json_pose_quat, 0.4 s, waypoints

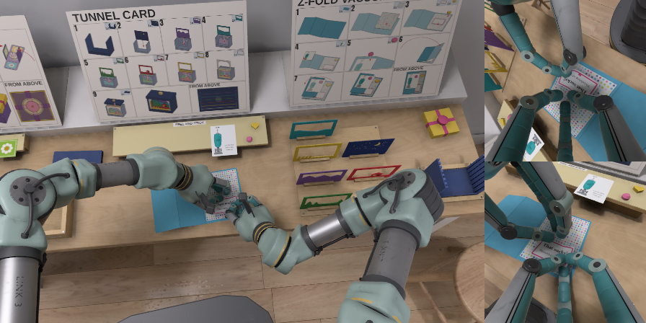R 445 -153 23, 69 27 -67, 1 -93 -36, 0, tips 0 -7 146, 6 4 146, -9 3 147. L 485 -117 38, -6 -53 -85, -82 51 -27, 9, tips 0 12 146, 11 -6 147, -11 -6 146. Base. Camera 127 -97 1081, 38 -8 -92, -21 -98 0
{"right": {"position": [0.445, -0.153, 0.023], "rotation": [0.172, -0.911, 0.064, -0.369], "gripper": 0.000, "thumb": [0.000, -0.007, 0.146], "index": [0.006, 0.004, 0.146], "middle": [-0.009, 0.003, 0.147]}, "left": {"position": [0.485, -0.117, 0.038], "rotation": [0.151, 0.436, -0.857, 0.232], "gripper": 0.009, "thumb": [0.000, 0.012, 0.146], "index": [0.011, -0.006, 0.147], "middle": [-0.011, -0.006, 0.146]}, "base": [0.000, 0.000, 0.000]}

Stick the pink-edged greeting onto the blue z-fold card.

{"right": {"position": [0.445, -0.153, 0.022], "rotation": [0.167, -0.910, 0.078, -0.371], "thumb": [0.000, -0.003, 0.145], "index": [0.001, 0.001, 0.143], "middle": [-0.001, 0.001, 0.143]}, "left": {"position": [0.484, -0.117, 0.024], "middle": [-0.010, -0.006, 0.147]}}
